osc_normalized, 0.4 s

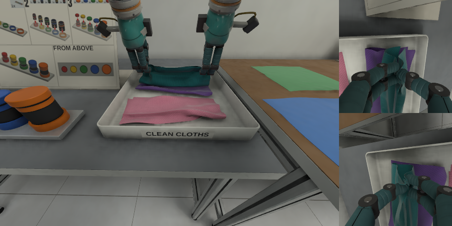R 568 -114 78, 43 -4 -90, -90 7 -43, 0, tips 0 10 140, 12 24 145, -12 23 145. L 569 78 70, 42 -5 -91, 90 -8 42, 0, tips 0 12 144, 12 -2 145, -12 -1 145. Base. Head 0 40. Camera 190 0 196, 77 0 -64, 0 -100 0

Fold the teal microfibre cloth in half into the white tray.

[-0.044, 0.000, -0.039, 0.001, 0.013, 0.015, 1.00, 0.000, 0.000, 0.000, 0.000, 0.000, 0.000, 0.000, 0.000, 0.000, -0.057, 0.003, -0.046, 0.000, 0.013, 0.014, 1.00, 0.000, 0.000, 0.000, 0.000, 0.000, 0.000, 0.000, 0.000, 0.000, 0.000, 0.000, 0.000, 0.000, 0.000]
